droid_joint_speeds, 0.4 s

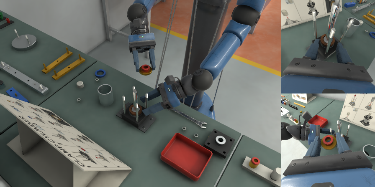R joints -21 -18 113 34 -41 141, 448 13 1028, 63 63 -46, 71 -70 0, 47. L joints -2 -6 82 65 -42 99, 519 64 915, 63 -63 -45, -71 -71 -1, 52. Torso joints 827. Base. Camera 977 389 1599, -54 -41 -74, -59 80 -1

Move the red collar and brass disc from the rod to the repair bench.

[-0.02, 0.01, -0.79, 0.84, 0.58, -0.99, 0.60, 0.00, -0.01, 0.02, 0.00, 0.00, 0.00, 0.44, 0.000, 0.000, 0.000, 0.000]
